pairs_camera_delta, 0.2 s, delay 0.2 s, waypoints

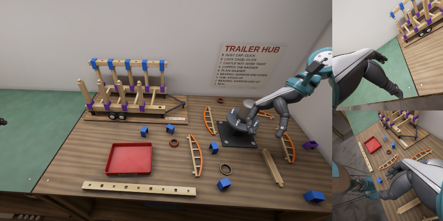R 283 62 426, -25 96 -16, -58 -1 81, 51, tips 15 14 124, 21 80 125, 4 80 125. L -470 73 391, 0 73 69, 25 67 -70, 96, tips 15 12 123, 21 -106 124, 4 -106 125. Base. Head -14 44. Camera 563, 0 -72 -69

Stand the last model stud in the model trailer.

R: position x=+45 y=+6 z=+4 rotation rx=+10.8 ry=-16.2 rz=-2.4 grip=+1 thumb thumb_x=+0 thumb_y=+0 thumb_z=+0 index index_x=+0 index_y=+0 index_z=+0 middle middle_x=-1 middle_y=+0 middle_z=+0 | L: position x=+1 y=+0 z=-1 rotation rx=+0.0 ry=-0.1 rz=+0.0 | base forward=+0 left=+0 turn_left=+0.0
